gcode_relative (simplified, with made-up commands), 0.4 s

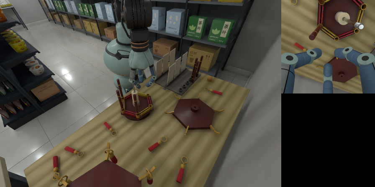R 286 -287 223, 0 -3 -100, 19 98 -3, 28, tips 0 -22 147, 19 11 146, -19 11 147. Base. Camera 544 -612 562, -47 55 -69, 81 59 -8

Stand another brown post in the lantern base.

G91 G1 X25.9 Y89.6 Z-7.3 A0.4 B-0.1 C7.0 S28.4
